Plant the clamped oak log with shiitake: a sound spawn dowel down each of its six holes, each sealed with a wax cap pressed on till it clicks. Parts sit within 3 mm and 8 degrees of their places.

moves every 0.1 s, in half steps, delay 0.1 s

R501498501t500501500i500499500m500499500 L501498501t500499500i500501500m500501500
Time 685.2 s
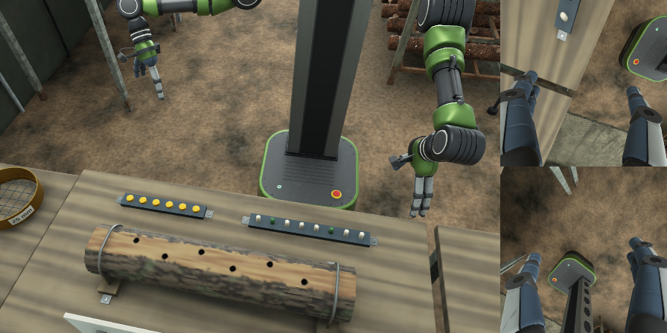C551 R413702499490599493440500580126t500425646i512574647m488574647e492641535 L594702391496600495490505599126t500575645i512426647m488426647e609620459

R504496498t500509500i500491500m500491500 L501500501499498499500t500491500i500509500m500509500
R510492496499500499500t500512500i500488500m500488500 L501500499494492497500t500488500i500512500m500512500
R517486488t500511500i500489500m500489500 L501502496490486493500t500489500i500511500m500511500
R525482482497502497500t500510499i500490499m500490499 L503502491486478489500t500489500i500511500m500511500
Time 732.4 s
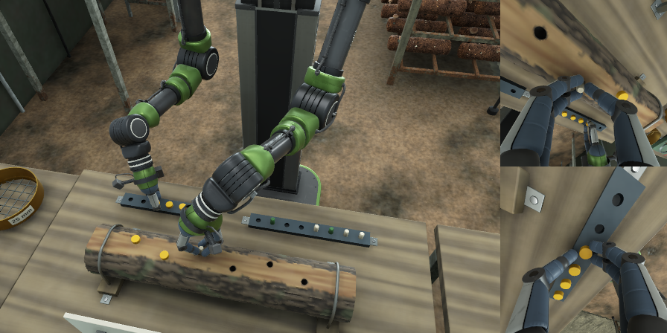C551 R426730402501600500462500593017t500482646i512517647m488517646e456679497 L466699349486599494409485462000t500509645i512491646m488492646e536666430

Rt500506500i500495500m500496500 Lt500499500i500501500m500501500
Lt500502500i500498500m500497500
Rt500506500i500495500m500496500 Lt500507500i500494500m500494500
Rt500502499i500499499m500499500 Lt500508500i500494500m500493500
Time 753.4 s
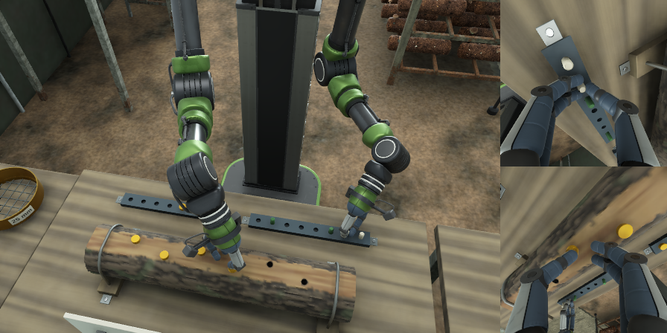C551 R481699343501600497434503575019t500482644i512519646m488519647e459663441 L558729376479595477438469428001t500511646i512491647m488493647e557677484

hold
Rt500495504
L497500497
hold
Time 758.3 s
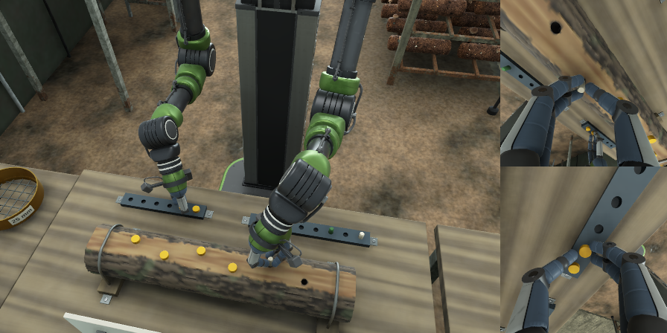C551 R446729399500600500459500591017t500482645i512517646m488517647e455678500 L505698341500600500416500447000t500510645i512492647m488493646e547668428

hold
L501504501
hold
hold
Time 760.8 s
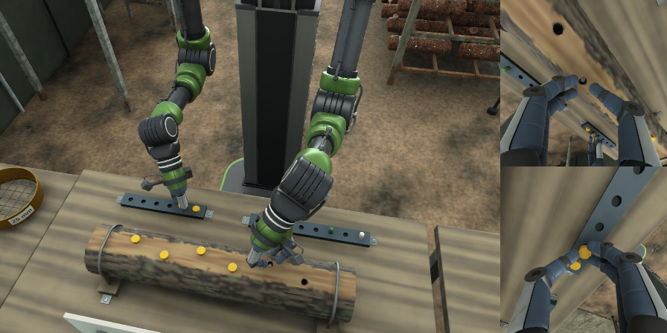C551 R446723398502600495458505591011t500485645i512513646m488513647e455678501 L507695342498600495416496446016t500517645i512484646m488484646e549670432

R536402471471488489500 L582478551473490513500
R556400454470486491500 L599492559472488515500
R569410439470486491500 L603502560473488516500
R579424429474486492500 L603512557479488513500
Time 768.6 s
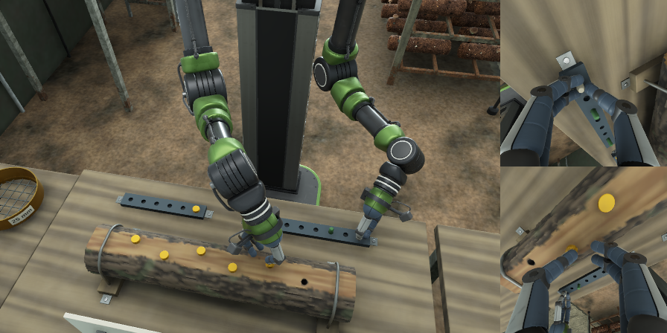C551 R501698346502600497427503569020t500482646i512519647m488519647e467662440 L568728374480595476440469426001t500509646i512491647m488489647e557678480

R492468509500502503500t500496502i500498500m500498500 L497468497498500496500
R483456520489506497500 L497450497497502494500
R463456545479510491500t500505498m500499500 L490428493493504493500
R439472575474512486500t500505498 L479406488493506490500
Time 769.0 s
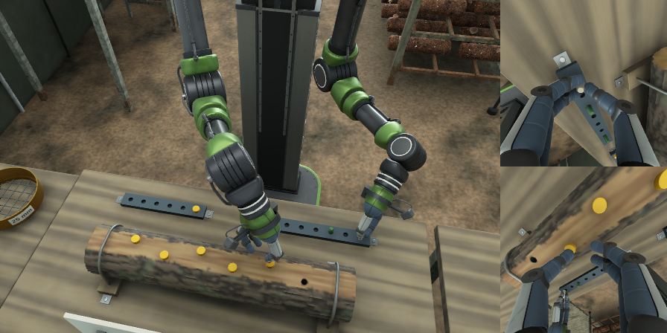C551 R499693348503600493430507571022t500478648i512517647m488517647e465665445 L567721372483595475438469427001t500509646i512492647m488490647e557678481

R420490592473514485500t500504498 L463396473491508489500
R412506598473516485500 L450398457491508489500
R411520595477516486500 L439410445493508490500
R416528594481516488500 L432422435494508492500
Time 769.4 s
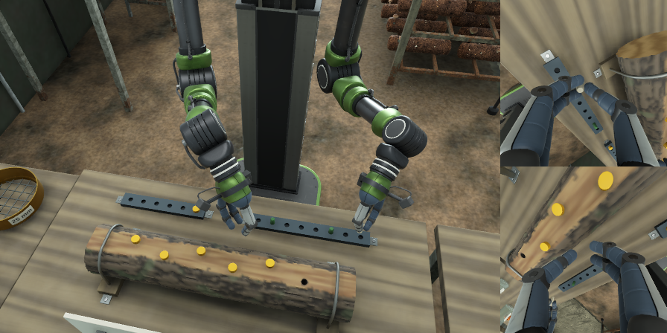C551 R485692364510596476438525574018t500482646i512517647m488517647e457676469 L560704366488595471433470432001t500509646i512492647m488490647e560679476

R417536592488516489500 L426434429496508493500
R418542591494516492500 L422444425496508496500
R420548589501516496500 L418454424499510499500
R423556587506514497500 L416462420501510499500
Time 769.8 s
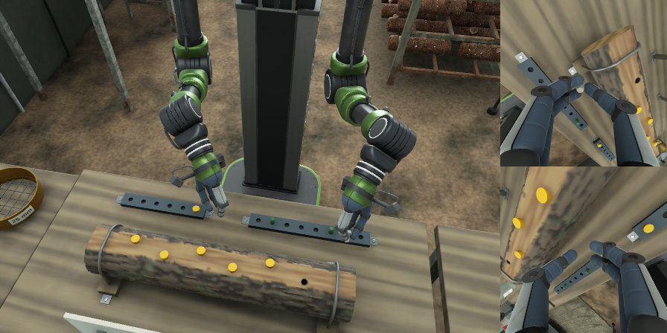C551 R471699379513594470447532578018t500482646i512517647m488517647e453679492 L546693353490595469429471436001t500509646i512492647m488490647e562678461

R428566581513514501500 L413470417506510497500
R435576574520516505500 L413480414513510495500
R446580559527516509500 L418492418518510495500
R460580545530514512500 L429504429524508495500
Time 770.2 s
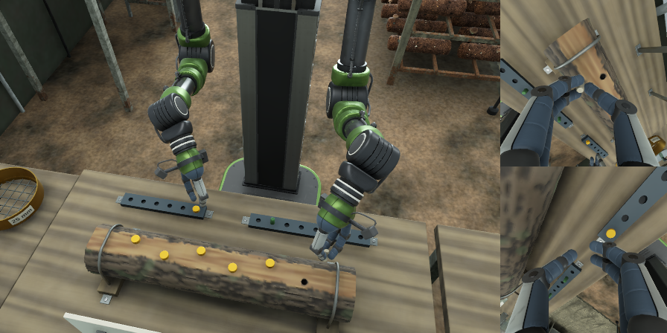C551 R458714394508598481454521587018t500482646i512517647m488517647e455678504 L529690337491597479424479439001t500509646i512492647m488490647e558674441

R474570527531510513500 L445514447525506497500
R486554514533508515500 L464518465525506497500
R496534507527506512500 L480518481518504498500
R500520503 L493514493511502500500
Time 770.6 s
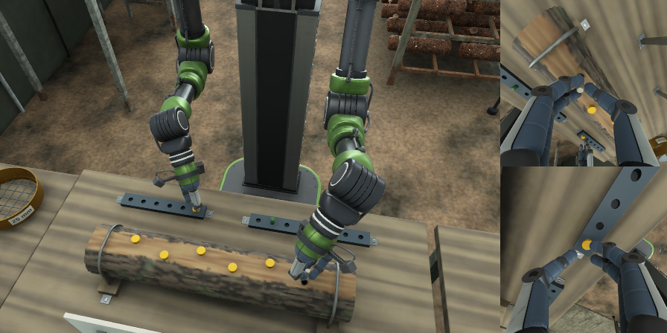C551 R455723396501600497457503590018t500482646i512517647m488517647e454678500 L523693331492599492421489439001t500509646i512492647m488490647e554668427

hold
L500502503
R501500501
hold
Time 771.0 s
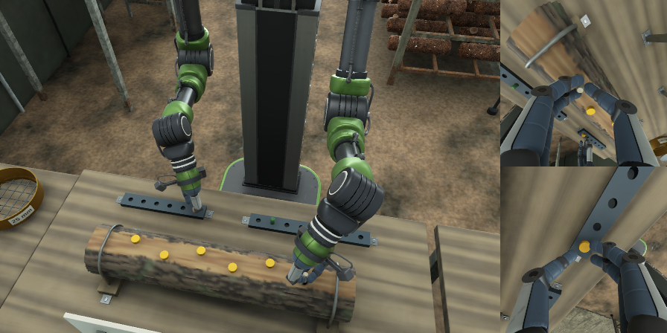C551 R455724397500600500458500591018t500482646i512517647m488517647e454679499 L523694331492599494421490439001t500509646i512492646m488490647e554668426

hold
hold
hold
R501500501 L503498506
hold
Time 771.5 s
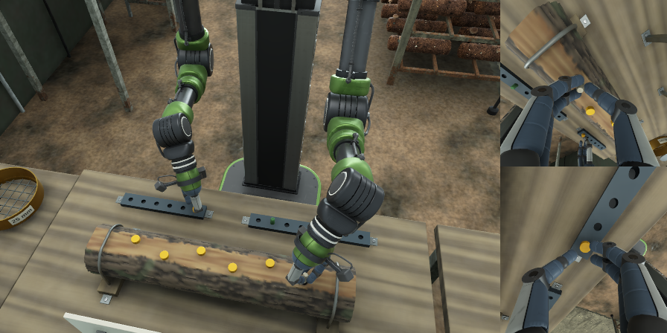C551 R455724396500600500458500591018t500482646i512517647m488517647e454679499 L523694330492599494421490439001t500509646i512492646m488490647e554668426

hold
hold
hold
R500510503 L499508501507500490500
R500522503 L499516501512500481500
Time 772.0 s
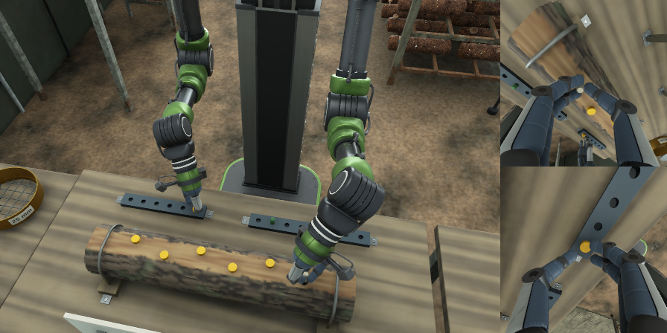C551 R456724396500600500458500591018t500482646i512517647m488517647e454679498 L523694331492600494421490439001t500509646i512492646m488490647e554668425

R500528503 L497520500511500483500
R500526503500500500500 L497520500507500490500
R500518503 L500520503
R501510501 L503516503
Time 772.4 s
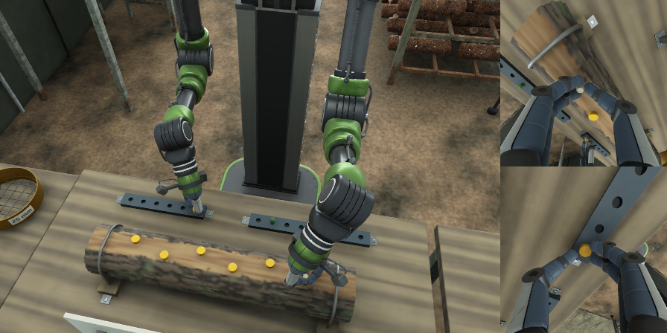C551 R456729397500600500458500591018t500482646i512517647m488517647e454679499 L523698331501600500421501439001t500509646i512492646m488490647e552666423

R501504501500500500500
hold
L499500501
hold
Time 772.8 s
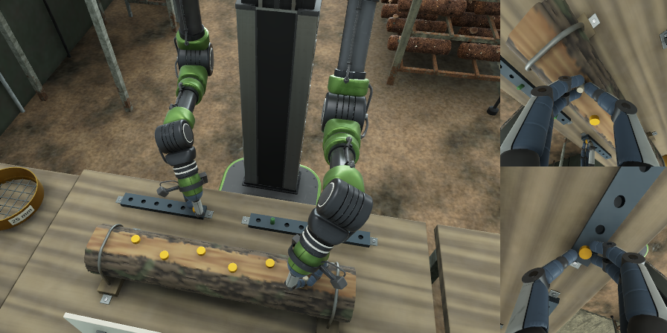C551 R456730397500600500458500591018t500482646i512517647m488517647e454679499 L523700331501600500421501439001t500509646i512492646m488490647e552666423

hold
Rt500504500i500495500m500495500
Rt500505500 Lt500500499i500499500m500500499
Rt500505500i500494500m500494500 Lt500505500i500495500m500497500
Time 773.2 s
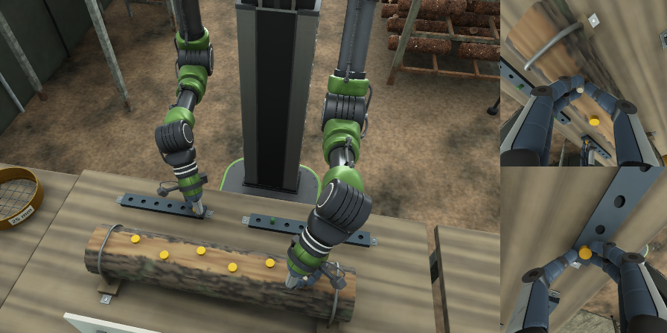C551 R456730397500600500458500591013t500484646i512514647m488514647e454679499 L523700331501600500421501439001t500509645i512492647m488490646e552666423

Rt500501500i500494500m500494500 Lt500508500i500492500m500494500
Rt500503499i500498499m500497499 Lt500507500i500493500
Rt500505498i500497498m500496498
Rm500497498
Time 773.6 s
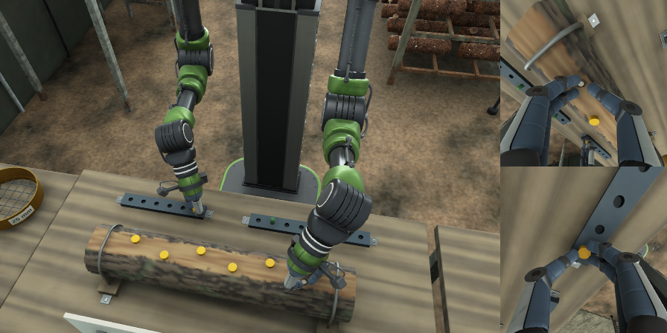C551 R456730397500600500458500591011t500484646i512512647m488513647e454679499 L523700331501600500421501439014t500516645i512485646m488485646e552666423

Rt500506498i500496499m500496499
R500498503t500506498m500496499 L501496501
R500488503 L500488503
R501476501499500499500 L502476504t500504500i500496500m500495500
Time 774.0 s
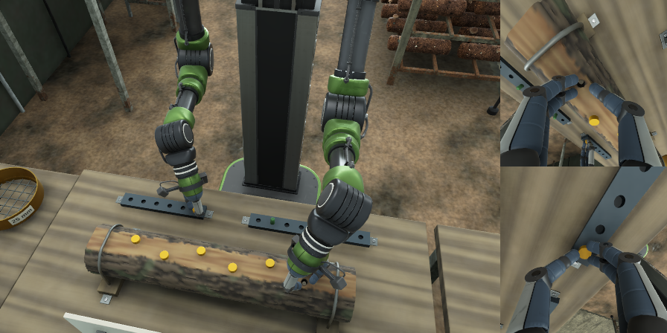C551 R456729397500600500458500591010t500485645i512513647m488513647e454679499 L523699331501600500421501439016t500517645i512484647m488484647e552666423

R503456497491496495500 L507456510494502500500t500513500i500487500m500487500
R508438494481494490500 L519438518490506502500t500514500i500486500m500486500
R521418484476490488500 L545428540484508502500i500489500m500489500
R538404469471488486500 L571428562482510502500t500505500
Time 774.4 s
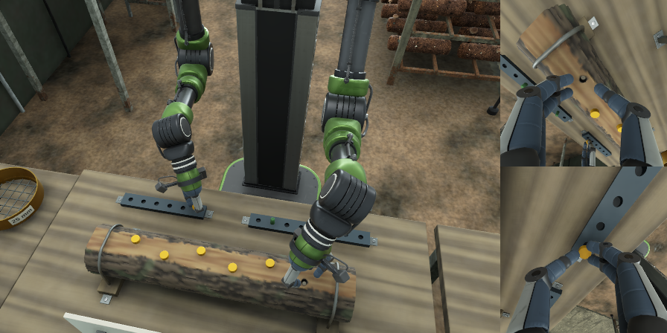C551 R457720395505600492455509589010t500486645i512513647m488513647e454678501 L526690333500600495419497441042t500530645i512471647m488471647e554668425

R557404452471486486500 L591440579479510502500
R571414438471486489500 L602454587477512500500
R579428429476486491500 L607470591479512499500
R583438422481486493500 L608480592479512499500
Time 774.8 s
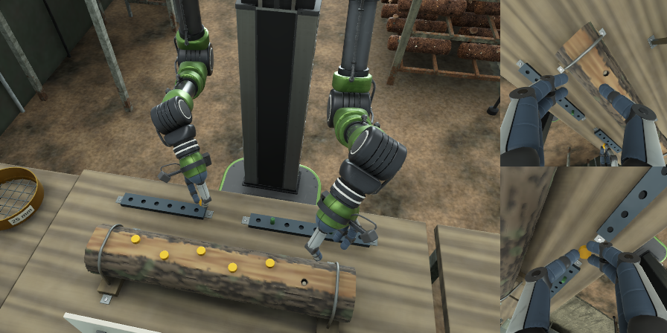C551 R468704385512596476449527582010t500486645i512513647m488513647e453679496 L543681347499598481416489447046t500532645i512469647m488469647e561674440

R587448420487486496500 L608488592479510499500
R590454417492486500500 L604492591480510500500
R592460416494486503500 L589494580483510500500
R593464415497486503500 L569496561486508500500
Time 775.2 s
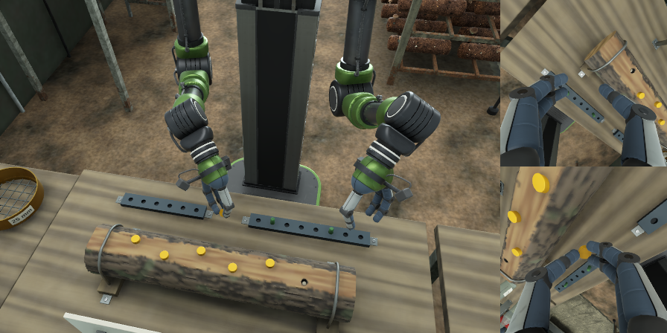C551 R484696370515595472443532576010t500486645i512513647m488513647e455678480 L561679362497595469413482455046t500532645i512469647m488469647e564678457

R594470413497486503500 L540498536
R596476412497486503500 L517500517
R596482412499486504500
R596486412502486507500
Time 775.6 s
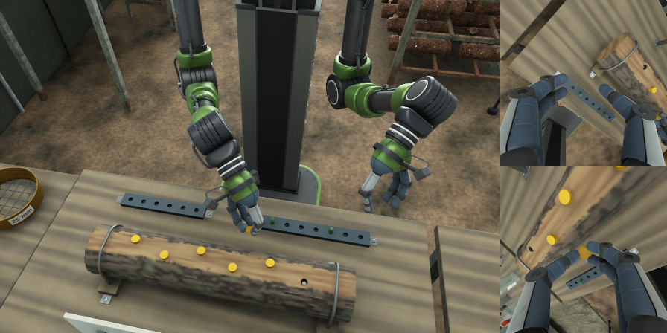C551 R501692354515595472436531570010t500486645i512513647m488513647e461673461 L566679366496594466412481457046t500532645i512469647m488469647e564678461

R596492412510486510500
R594496413519486515500
R586504422524488518500
R571510435527490518500i500495498m500495498
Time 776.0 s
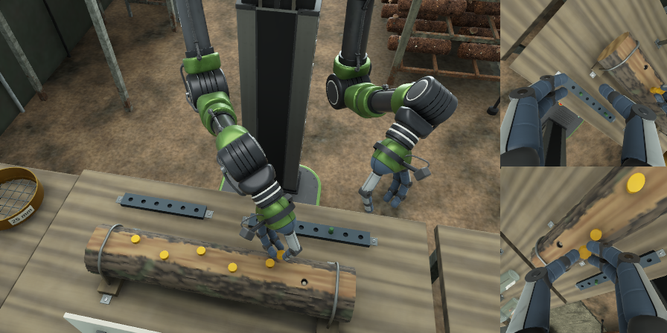C551 R517692338509598483428518567010t500486645i512513647m488513647e472660439 L566679366496594466412481457046t500532645i512469647m488469647e564678461

R550516454529492516500
R531516471527494515500
R515514487519496510500
hold
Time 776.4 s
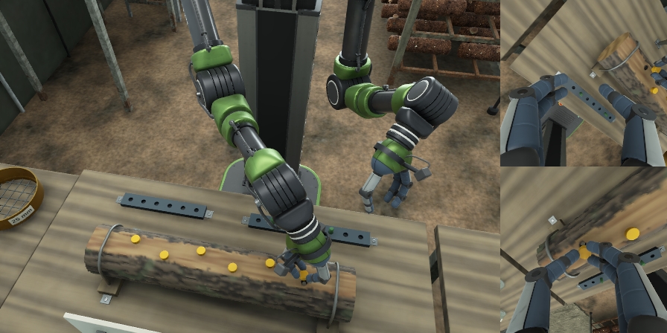C551 R524695331501600498424502565010t500485645i512512647m488513647e480644424 L567679366496594466412481457046t500532645i512469647m488469647e564678461

R499504501
hold
hold
hold
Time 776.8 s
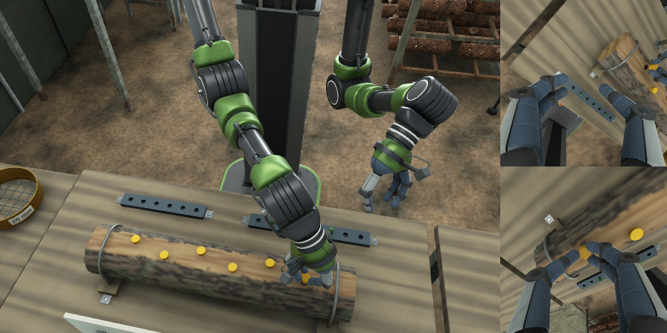C551 R524696331500600500424500565010t500485645i512512647m488513647e480643423 L566679366496594466412481457046t500532645i512469647m488469647e564678461

hold
hold
hold
R496496504
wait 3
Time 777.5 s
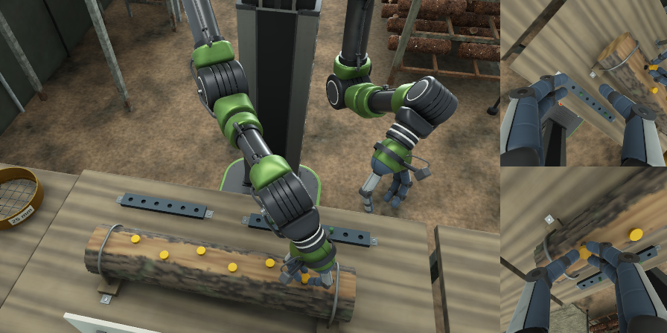C551 R524696331500600500424500565010t500485645i512512647m488513647e480643424 L566679366496594466412481457046t500532645i512469647m488469647e564678461

R499506504
R499514504t500504499
R499520504i500496498m500496498
R497518503m500497499
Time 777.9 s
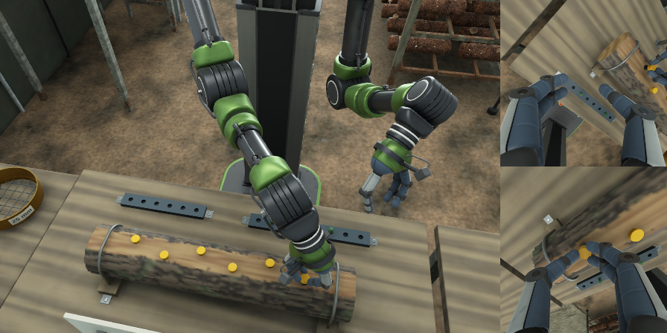C551 R524698331500600500424500565010t500485646i512512647m488512647e480644424 L566679366496594466412481457046t500532645i512469647m488469647e564678461

R497514503t500504499i500497499
R497508503
hold
Rt500504499
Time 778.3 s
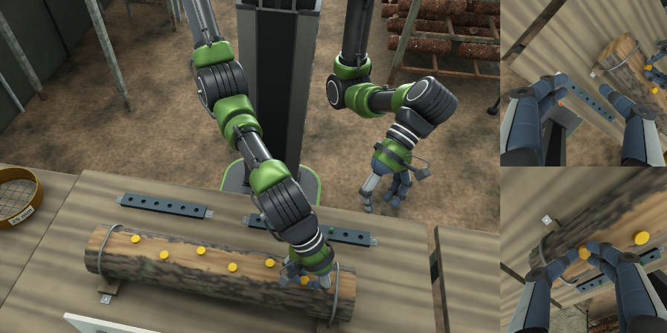C551 R524700331500600500424500565010t500485646i512512647m488512647e480644424 L566679366496594466412481457046t500532645i512469647m488469647e564678461

hold
Ri500498499
hold
Rt500503499m500498499
